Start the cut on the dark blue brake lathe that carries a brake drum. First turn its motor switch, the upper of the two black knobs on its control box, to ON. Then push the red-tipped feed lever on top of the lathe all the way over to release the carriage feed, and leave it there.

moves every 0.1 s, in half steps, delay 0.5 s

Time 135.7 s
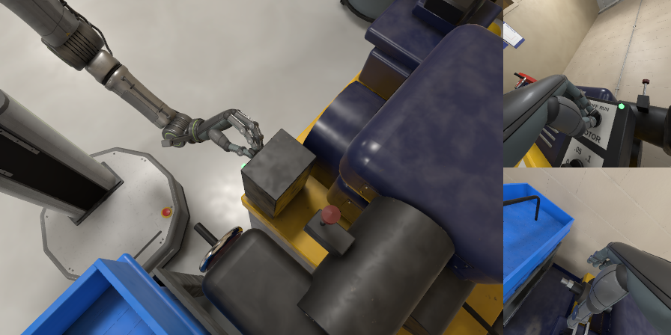C570 R382588112500600500574500433114t518487647i525624648m505625649r485625645l467623622e304590153 L491694326574500433452570447005t520457648i525432650m506436648r485440645l467437630e385666385

hold
hold
Lt496469487
hold
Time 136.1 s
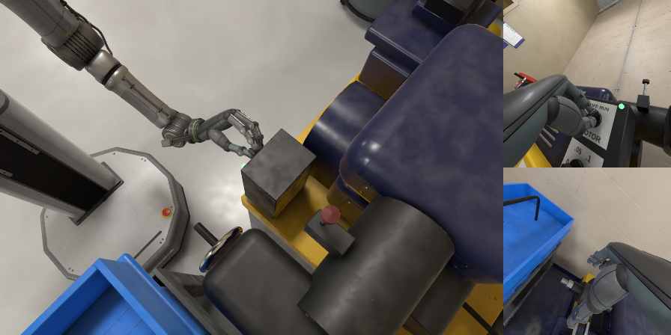C570 R381588112500600500574500433114t518487647i525624648m505625649r485625645l467623622e304590153 L491694326574500433452570447006t520457648i525432650m506436648r485440645l467437630e385666385

hold
hold
hold
hold
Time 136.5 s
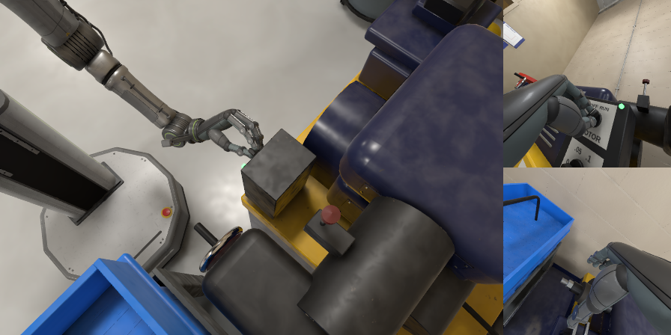C570 R381588112500600500574500433114t518487647i525624648m505625649r485625645l467623622e304590153 L491694327574500433452570447006t520457648i525432650m506436648r485440645l467437630e385666385

hold
hold
hold
hold
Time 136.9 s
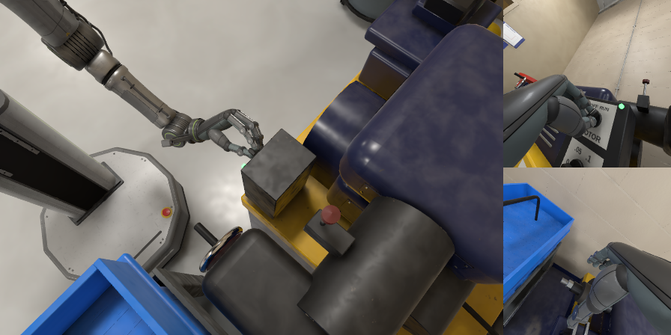C570 R381588112500600500574500433114t518487647i525624648m505625649r485625645l467623622e304590153 L491694327574500433452570447006t520457648i525432650m506436648r485440645l467437630e385666385

Lt495469487
hold
hold
hold
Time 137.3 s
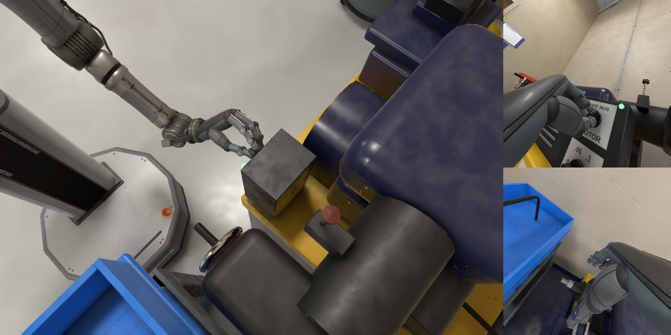C570 R381588112500600500574500433114t518487647i525624648m505625649r485625645l467623622e304590153 L491694327574500433452570447006t520457648i525432650m506436648r485440645l467437630e385666385

hold
hold
hold
hold
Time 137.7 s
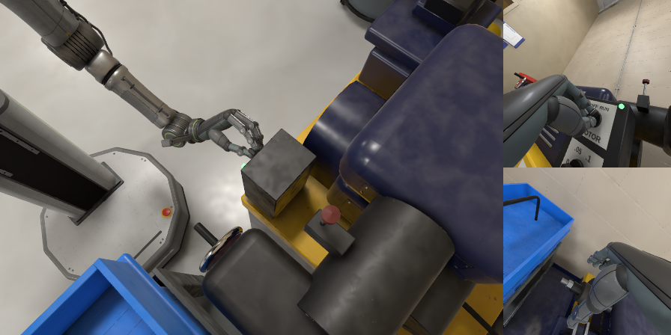C570 R381588112500600500574500433114t518487647i525624648m505625649r485625645l467623622e304590153 L491694327574500433452570447006t520457648i525432650m506436648r485440645l467437630e385666385

hold
hold
hold
hold
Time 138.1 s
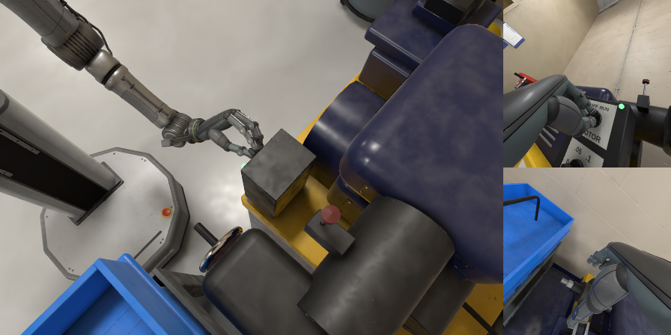C570 R381588112500600500574500433114t518487647i525624648m505625649r485625645l467623622e304590153 L491694327574500433452570447006t520457648i525432650m506436648r485440645l467437630e385666385

hold
Lt494469487
hold
hold
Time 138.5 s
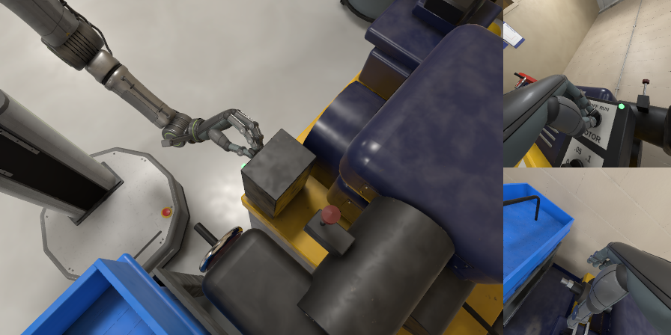C570 R381588112500600500574500433114t518487647i525624648m505625649r485625645l467623622e304590153 L491694327574500433452570447006t520457648i525432650m506436648r485440645l467437630e385666385

hold
hold
L500502504t496483494i499512496m500506497
Lt500498500i500501500m500501500
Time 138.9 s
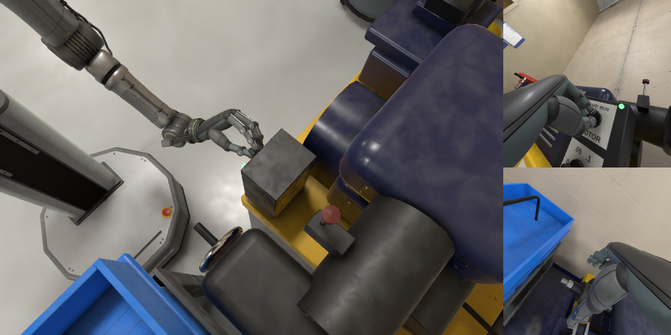C570 R381588112500600500574500433114t518487647i525624648m505625649r485625645l467623622e304590153 L491694327574500433452570447006t519457648i525432650m506436648r485440645l467437630e385666386

L497502506t500501500i500499500m500499500r500499500l500499500
L497500506
L495500507t499501499i500500499m500499499r500498500l500498500
L493498509i500500499r500498500l500498500
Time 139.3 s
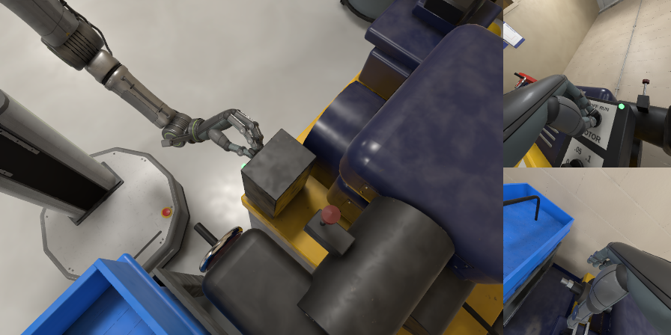C570 R381588112500600500574500433114t518487647i525624648m505625649r485625645l467623622e304590153 L491694327574500433452570447006t519457648i525431650m506436649r485440645l467437630e385666386

L484496516t499504500i500496500m500496500r500495500l500495500
L477490523t498507500i500492500m500491501r500491500l500491500
L468472528498502504500t498509500i499490500m500488501r500486500l500486500
L466450528495504509500t499509499i499491499m499487500r500483500
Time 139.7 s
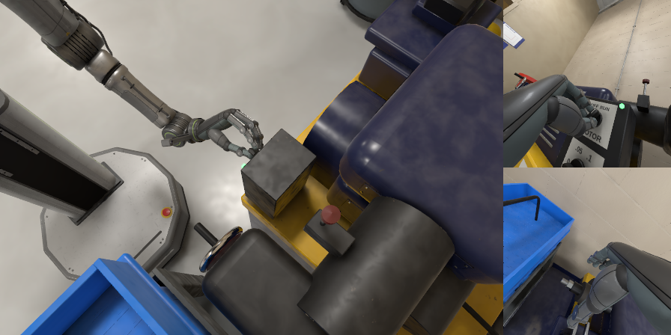C570 R382588112500600500574500433114t518487647i525624648m505625649r485625645l467623622e304590153 L490694327574500433452570447010t520459649i526429650m506434649r485439645l467436630e385666386

L469418521492506515500t499509500i500491500m499488500r500488500l499486500
L476394511489506521500t500510500i500490500m499488500r500488500l500486500
L484370498487506525500t500511500i500489500m500489500r500487500l500486500
L492358485485508526500t500511500i500489500m500489500r500487500l501487500
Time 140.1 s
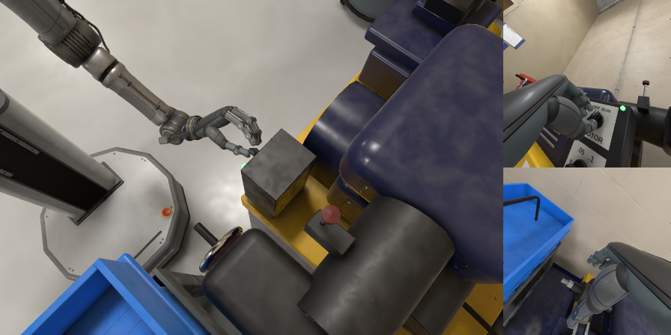C570 R382588112500600500574500433114t518487647i525624648m505625649r485625645l467623622e304590153 L488693329574500433452570448021t519465648i526424650m506428649r485432645l467429630e383665387

L499364474485508526500t500511500i500489500m500489500r500487500l501491500
L506378468487508523500t500511500i500489500m500489500r500488500l501490500
L510392465487506521500t500509500m500491500r500491500l500492499
L514408465490506517500m500495500
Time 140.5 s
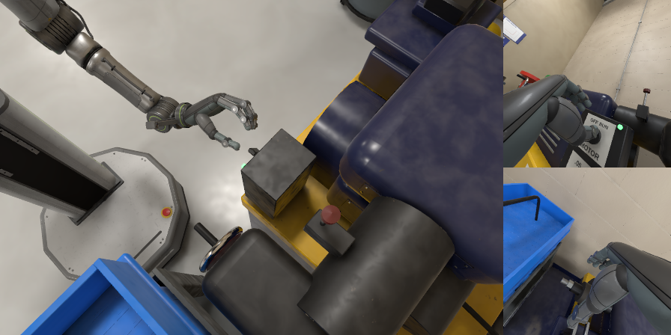C570 R382588112500600500574500433114t518487647i525624648m505625649r485625645l467623622e304590153 L484682332572504431445564446046t518476648i525412649m505412649r485415645l467411630e373661394

L518420466490506515500l500497499
L520430466490506513500
L522434466492506513500l500499500
L524438465492504513500
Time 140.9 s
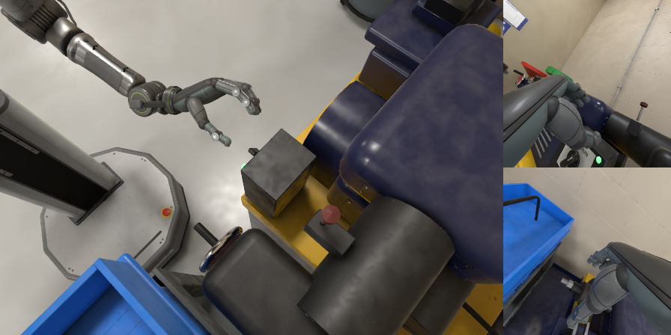C570 R382588112500600500574500433114t518487647i525624648m505625649r485625645l467623622e304590153 L484661327569509428434551444076t518491648i525397649m505397649r485397645l468395630e364657399

L529442461492504513500
L531444459492504515500l500501501
L533444456492506515500
L540442448492506517500l500501500
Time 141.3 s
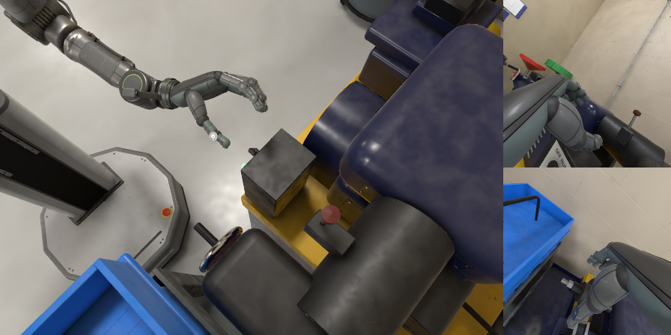C570 R382588112500600500574500433114t518487647i525624648m505625649r485625645l467623622e304590153 L487649321566511425429543444080t518494648i525396649m505396649r485395645l467392629e367658398

L552438432489508521500l500499500
L567436415489508525500
L577442398487510529500
L584452385487510529500
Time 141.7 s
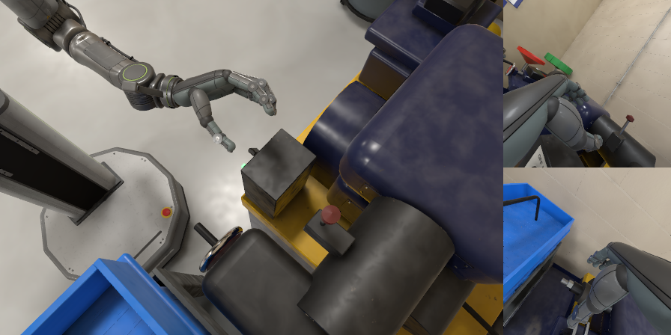C570 R382588112500600500574500433114t518487647i525624648m505625649r485625645l467623622e304590153 L491642316564512424426536443080t518494648i525396649m505396649r485395645l467392629e372660395

L587466377487510529500
L585480377489508525500
L578492386
L565502397
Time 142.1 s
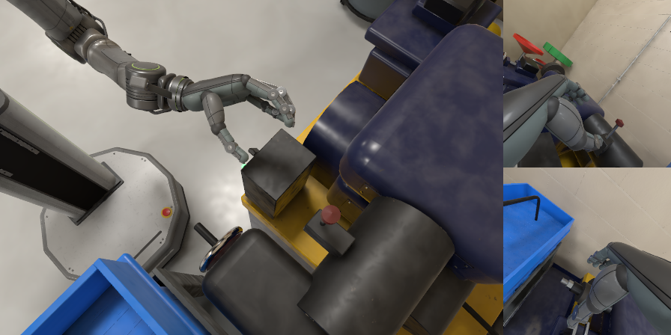C570 R382588112500600500574500433114t518487647i525624648m505625649r485625645l467623622e304590153 L499633306560515421421525444080t518494648i525396649m505396649r485395645l468394630e387665390

L545508413
L521510426500500500500
L495510441504500497500
L476510449509504491500
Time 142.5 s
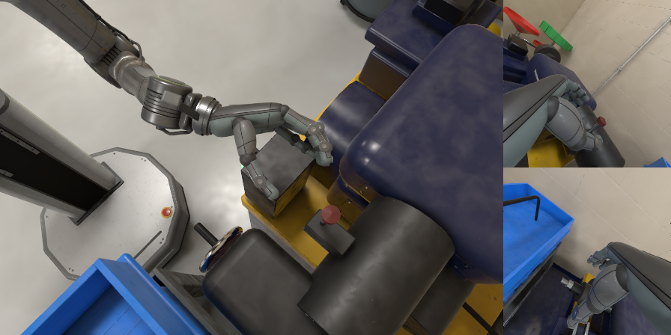C570 R382588112500600500574500433114t518487647i525624648m505625649r485625645l467623622e304590153 L512628287553517417416509447080t518494648i525396649m505396649r485395645l468394630e410668374

L461512453516506486500
L455518452522510481500
L451524452527512479500
L449532452529512477500m500507500
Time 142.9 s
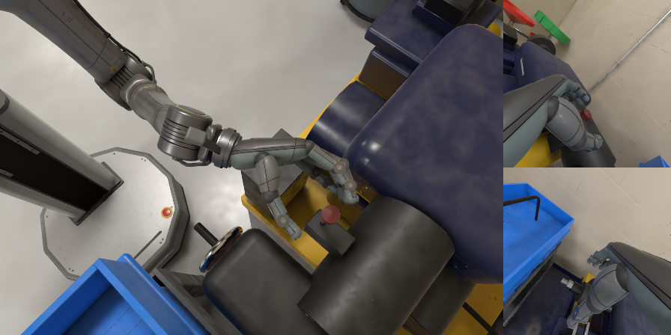C570 R382588112500600500574500433114t518487647i525624648m505625649r485625645l467623622e303590153 L519629273552518417415507448080t518494648i525396649m505396649r485395645l468394630e419667359

L447538455531512478500m500511500
L448546460531510478500m500513499
L458548467528510481500m500511499r500502500
L467548476524508483500m499510499r500502500
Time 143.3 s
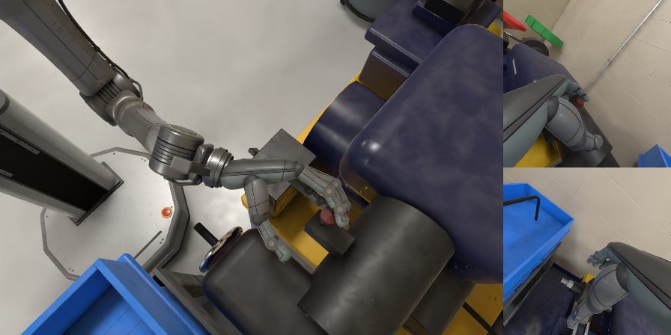C570 R382588112500600500574500433114t518487647i525624648m505625649r485625645l467623622e303590153 L513632264551522417414520453085t518494648i525396649m504386649r485393645l468394630e409669348

L476542485520506488500r500502500
L481534492513504491500m499507499
L488520497m499504499
Lm500501499r500499500
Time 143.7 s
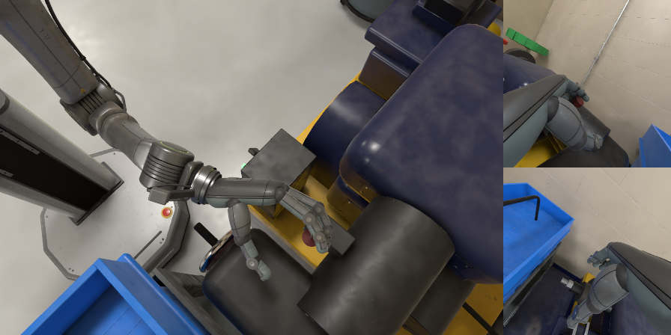C570 R381588112500600500574500433114t518487647i525624648m505625649r485625645l467623622e303590153 L507637257549528418415535461082t518494648i525396649m506393649r485394645l468393630e401669344

Lm500502500
L496504502m501502500l498500500
Lm501502500r500501500l498501500
Lr500502500
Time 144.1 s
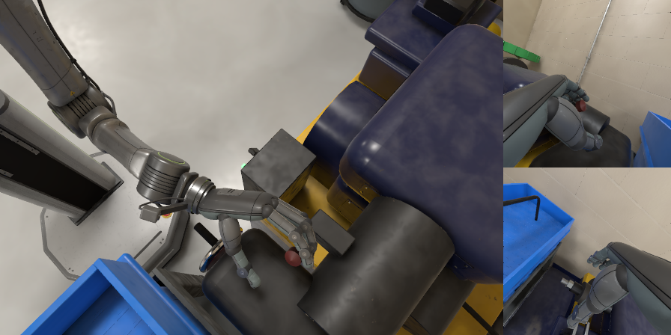C570 R382588112500600500574500433114t518487647i525624648m505625649r485625645l467623622e303590153 L503643254549534419416545469079t518494648i525396649m504398649r485395645l468393630e395669342

hold
Lr500503500l497501500
hold
Ll497500500
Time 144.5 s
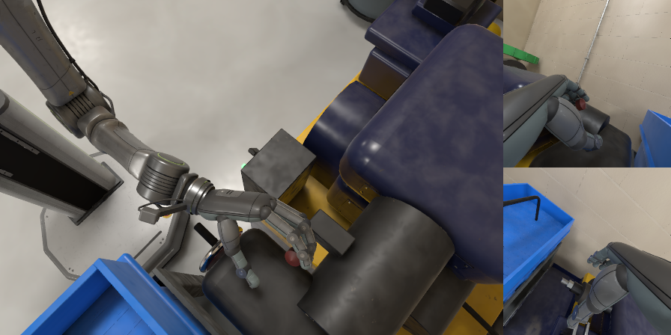C570 R382588112500600500574500433114t518487647i525624648m505625649r485625645l467623622e304590153 L503644254549534420417546469080t518494648i525396649m504396649r485393645l468391629e394669342

Lm501502500l497500500
L495496511r499503500
L491488523r499504500
L481474542l497500500
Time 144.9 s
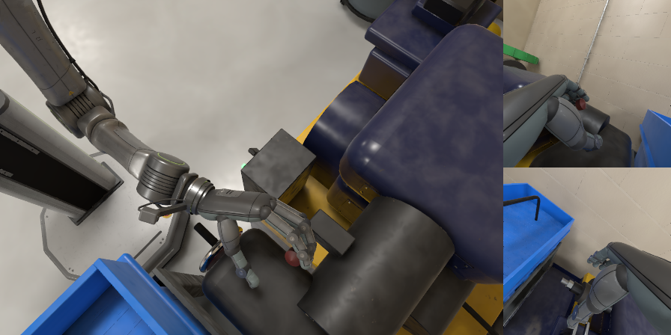C570 R382588112500600500574500433114t518487647i525624648m505625649r485625645l467623622e303590153 L503644254549534420417547470080t518494648i525396649m504396649r485393645l468392629e394669342

L468460563t500501500i500499500m501502500r500503500
L451448587t500504500i500495500m502498499r500500501l499494498
L440442600500500500500t500508500i500492500m502494500r500493500l501492497
L438444599t500510500i500490500m500489500r500488500l502491497
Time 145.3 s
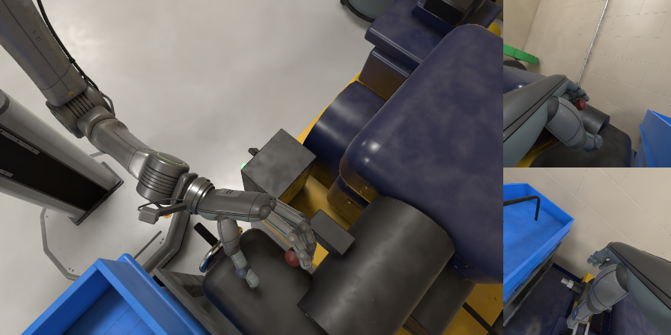C570 R382588112500600500574500433114t518487647i525624648m505625649r485625645l467623622e303590153 L502643254549534420417546470080t518494648i525396649m504395649r485393645l468392629e394669342

L443450592t500511500i500491500m499488500r500487499l501491496
L453460577t500511500i500490500m499488500r501489500l500491495
R502498502 L463470560t500508499i500492499m499490500r501491500l499491496
L475480541
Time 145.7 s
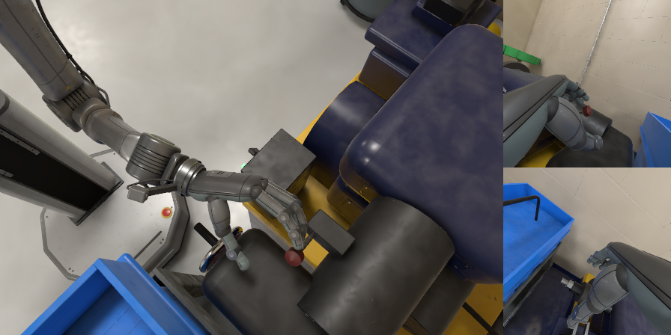C570 R381587112500600500574500433114t518487647i525624648m505625649r485625645l467623622e303589153 L496637265548534419416546469088t518497648i525391649m506393649r485393645l466390629e389669349

hold
Li500499500
hold
hold
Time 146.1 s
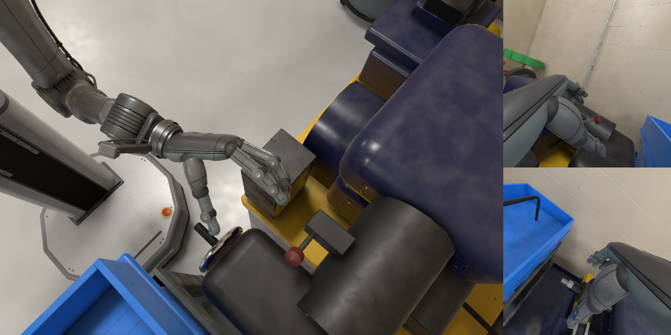C570 R382588112500600500574500433114t518487647i525624648m505625649r485625645l467623622e304590153 L489631276548535420416546470113t517510648i525379649m505379649r485379645l467382625e383669356

hold
hold
hold
hold
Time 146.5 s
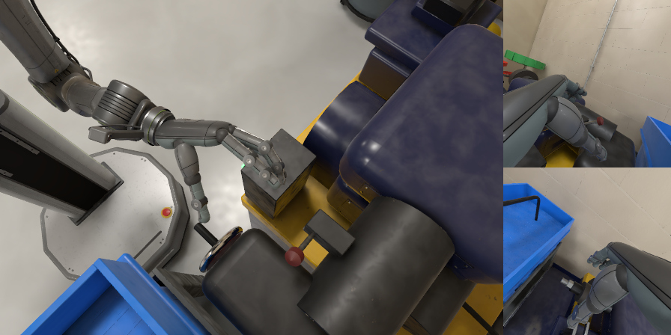C570 R382588112500600500574500433114t518487647i525624648m505625649r485625645l467623622e304590153 L487629280548535419416546470114t517512647i525376648m505375649r486375645l467377622e381669359

hold
hold
hold
hold
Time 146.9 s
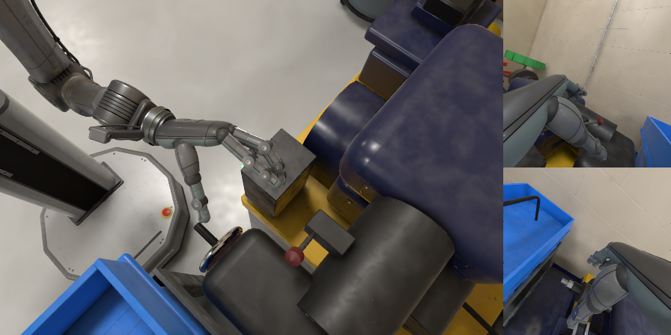C570 R382588112500600500574500433114t518487647i525624648m505625649r485625645l467623622e304590153 L487629280548535419416546470114t517512647i525376648m505375649r486375645l467377622e381669359

hold
hold
hold
hold
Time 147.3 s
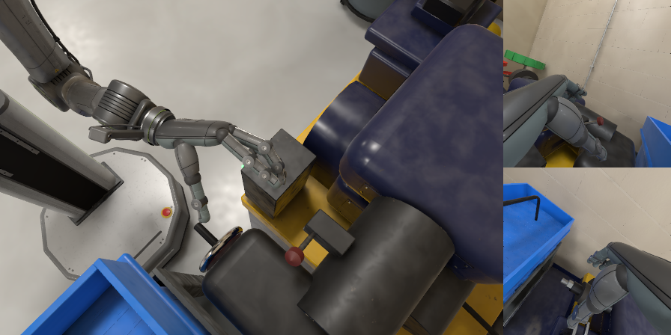C570 R382588112500600500574500433114t518487647i525624648m505625649r485625645l467623622e304590153 L487629280548535419416546470114t517512647i525376648m505375649r486375645l467377622e381669359

hold
hold
hold
hold
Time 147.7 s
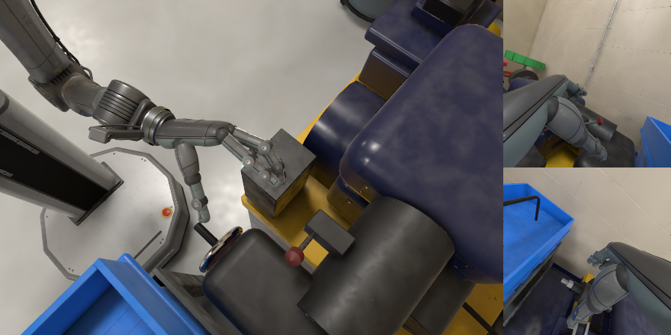C570 R382588112500600500574500433114t518487647i525624648m505625649r485625645l467623622e304590153 L487629280548535419416546470114t517512647i525376648m505375649r486375645l467377622e381669359

hold
hold
hold
hold
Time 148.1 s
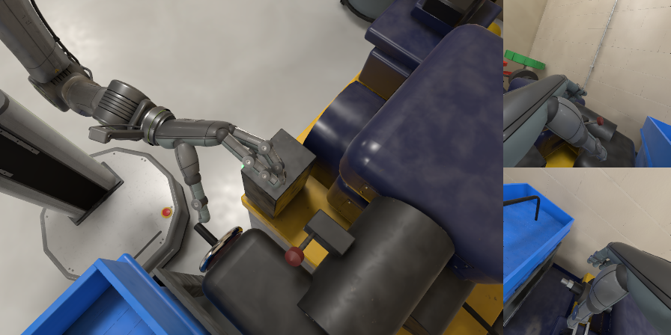C570 R382588112500600500574500433114t518487647i525624648m505625649r485625645l467623622e304590153 L487629280548535419416546470114t517512647i525376648m505375649r486375645l467377622e381669359

hold
hold
hold
hold
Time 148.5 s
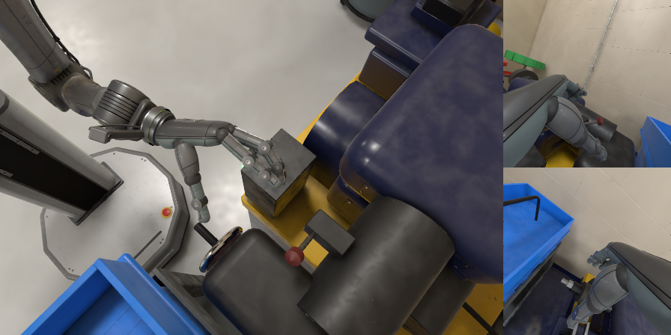C570 R382588112500600500574500433114t518487647i525624648m505625649r485625645l467623622e304590153 L487629280548535419416546470114t517512647i525376648m505375649r486375645l467377622e381669359

hold
hold
hold
hold
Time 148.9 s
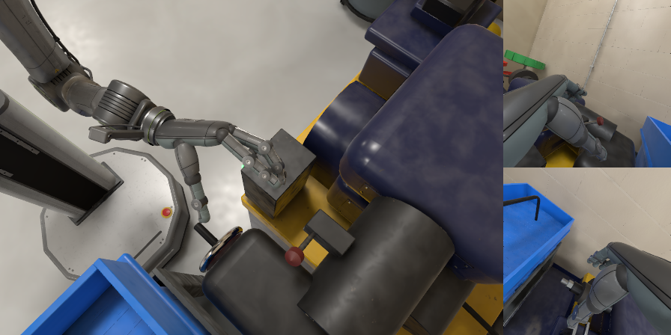C570 R382588112500600500574500433114t518487647i525624648m505625649r485625645l467623622e304590153 L487629280548535419416546470114t517512647i525376648m505375649r486375645l467377622e381669359

hold
hold
hold
hold
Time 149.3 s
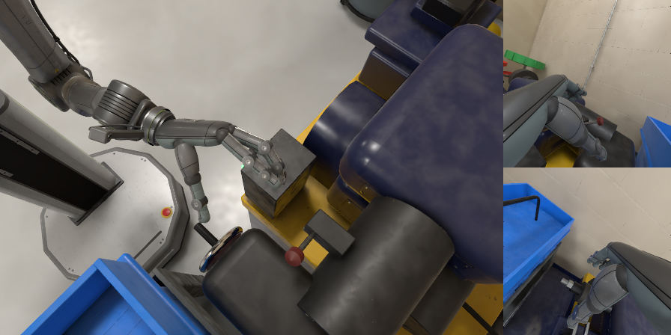C570 R382588112500600500574500433114t518487647i525624648m505625649r485625645l467623622e304590153 L487629280548535419416546470114t517512647i525376648m505375649r486375645l467377622e381669359

done
